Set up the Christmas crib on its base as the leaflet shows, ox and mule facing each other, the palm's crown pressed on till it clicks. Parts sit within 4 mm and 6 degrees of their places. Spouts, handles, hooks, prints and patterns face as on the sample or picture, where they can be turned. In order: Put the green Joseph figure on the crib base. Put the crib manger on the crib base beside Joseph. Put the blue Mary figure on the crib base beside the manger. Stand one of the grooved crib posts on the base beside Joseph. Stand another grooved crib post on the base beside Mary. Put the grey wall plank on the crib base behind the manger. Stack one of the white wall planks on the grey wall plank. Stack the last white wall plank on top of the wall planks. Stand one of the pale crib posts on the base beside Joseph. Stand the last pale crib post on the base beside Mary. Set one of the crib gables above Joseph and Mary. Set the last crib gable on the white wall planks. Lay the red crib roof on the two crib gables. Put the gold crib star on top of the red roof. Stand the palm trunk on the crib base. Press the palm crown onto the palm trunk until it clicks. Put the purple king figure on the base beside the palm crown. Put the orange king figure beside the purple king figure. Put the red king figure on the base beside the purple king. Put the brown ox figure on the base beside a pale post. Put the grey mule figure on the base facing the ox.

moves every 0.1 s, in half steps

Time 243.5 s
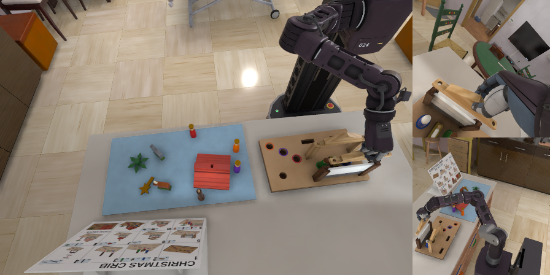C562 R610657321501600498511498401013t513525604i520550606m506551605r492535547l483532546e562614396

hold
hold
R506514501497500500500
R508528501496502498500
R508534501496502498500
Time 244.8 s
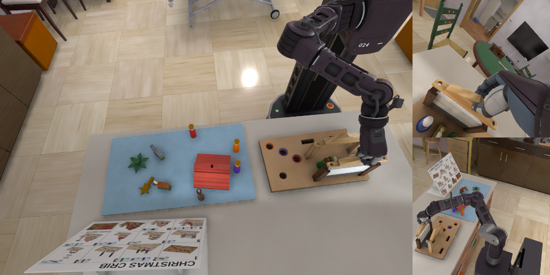C562 R611664321502600496510495401013t513525604i520550606m506551605r492535547l483532546e561617395

R500506500
R498510501
R501510502
R503510503
R503510503
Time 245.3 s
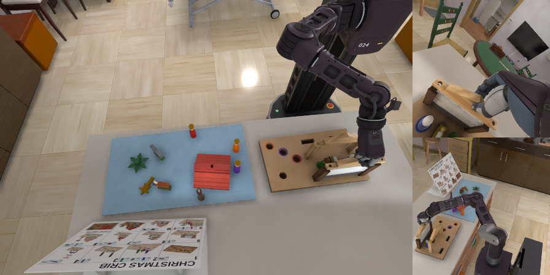C562 R610667320502600496510495401013t513525604i520550606m506551605r492535547l483532546e561619395

R501510502
R501510502
R501508502
R501506502
R501508502
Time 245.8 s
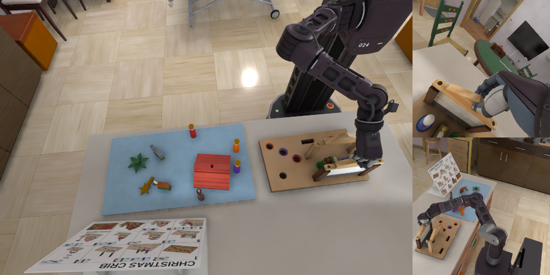C562 R610670320502600496510495401013t513525604i520550606m506551605r492535547l483532546e561620395

R501508502
hold
hold
hold
R504502502
R504506502
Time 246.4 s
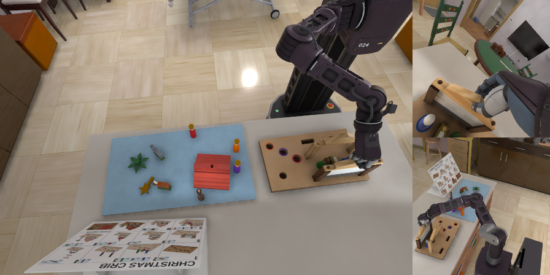C562 R610671320502600495510495401013t513525604i520550606m506551605r492535547l483532546e561620395

R504510502
R504512502
R504514502
R504514502
R501518502501500502500
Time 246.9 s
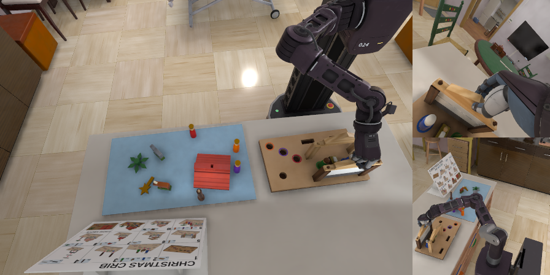C562 R611672321502600495510495401013t513526604i520550606m506551605r492535547l483532546e561621394

R501522502
R502500499500500500500
R502494499
R503496500500500500500
hold
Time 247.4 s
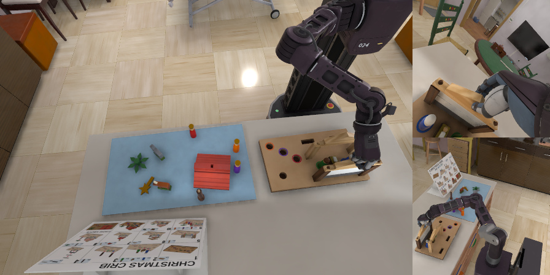C562 R611672320502600495510495401013t513525604i520550606m506551605r492535547l483532546e561621394

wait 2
Rt502514496i499492498m499494498l499500500
Rt500503499i500498499m500499499l499500500
R501498502501498502500t500498500i500501500m500501500l501500500
Rt500497500i499504500m500503500l501500500
Rt500494500i500509500m500507500r500500501l501500501
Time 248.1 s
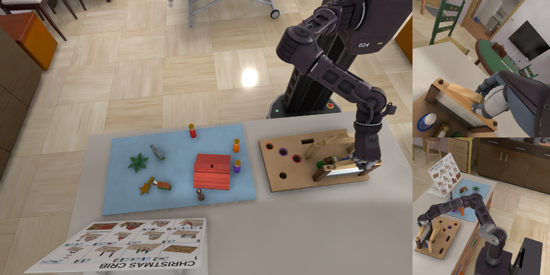C562 R611672320501600496511496401018t513523604i520553606m506553605r492535547l483532545e561621394

Rt500493500i499510499m500508500r500500503l500500502
Rt500496500i500506499m500506500r500499503l500500503
Rt500499500r500499506l500500502
R501492502
R500470503l500500501
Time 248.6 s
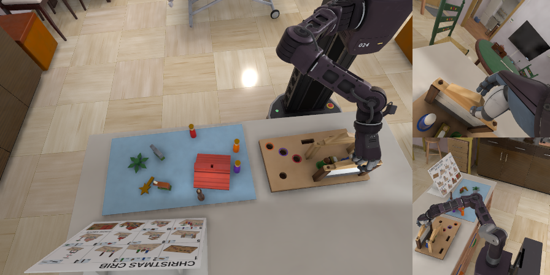C562 R611671320501600496511496401030t513518604i520561605m506560605r492534554l482532548e561621394

R488456504498502501500
R455464508499504506500i500499500r499500501
R422484514501506507500l500501501
R404502515502506509500r500500501e460508543
R399514517500508510500e461512544
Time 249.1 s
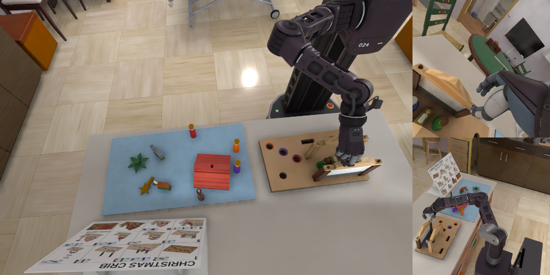C562 R594666323496600496507496400030t513518604i520560605m506560605r492534555l482533550e555620401

R400520516502508512500e466516540
R403522517502506512500e467524539
R402522515502506512500e470520539
R402524515500508510500
R402522515502508509500
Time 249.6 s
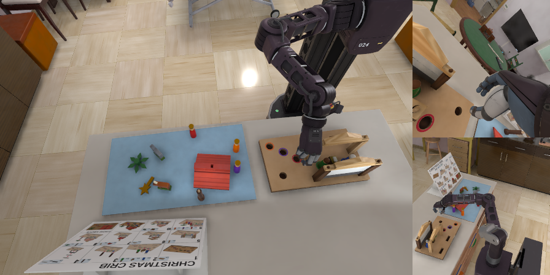C562 R570672326488599497501497400030t513518604i520560605m506560605r492534555l482533550e546625411

R400522516503506510500
R403522517503506510500
R403522517502506512500
R406522514502506512500
R410520513502506509500
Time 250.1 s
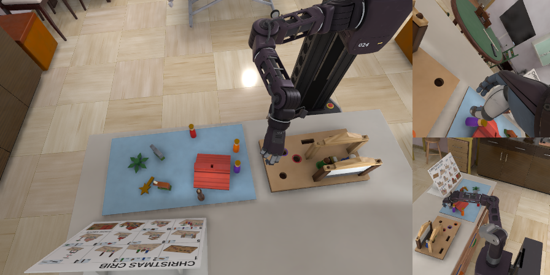C562 R541678329478598501495500400030t513518604i520560605m506560605r492534555l482533550e542630418

R425516512501506507500
R443512510501506507500e498500507
R471506505
hold
hold
hold
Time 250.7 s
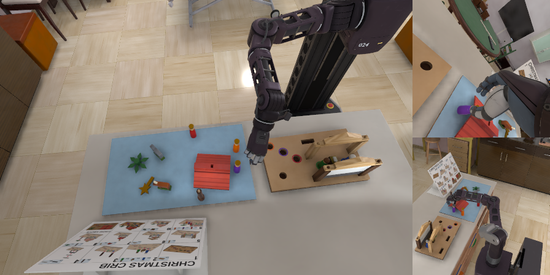C562 R531681331475597502492500400030t513518604i520560605m506560605r492534555l482533550e541631420

B500496500
B500485500
B500472500
B500460500
B500453499
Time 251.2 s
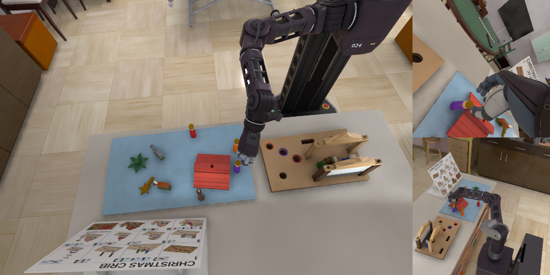C562 R521680330475597502492500400030t513518604i520560605m506560605r492534555l482533550e531631419

R498500501 B501450499
B501452500
B500457500
B500465500
B500477500
